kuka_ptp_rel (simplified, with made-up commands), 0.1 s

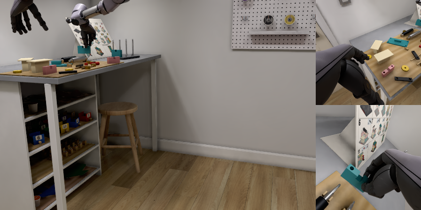R joints -6 11 79 -28 -68 89, 371 -450 898, 0 0 -100, 22 -98 0, 11, tips 15 34 124, 22 60 125, 5 59 125, -12 41 57, -27 39 53. L joints -55 14 135 38 -46 -8, 159 199 1003, -11 -40 -91, -98 21 3, 96, tips 15 12 123, 26 -105 124, 5 -106 125, -16 -106 122, -40 -102 103. Torso joints 767. Base. Camera -730 1177 998, 35 -90 -24, -93 -36 -1

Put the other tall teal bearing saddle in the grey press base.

R: PTP_REL {A1 1.20, A2 1.81, A3 1.32, A4 2.09, A5 -3.01, A6 -0.16}
R: GRIP(0.0)
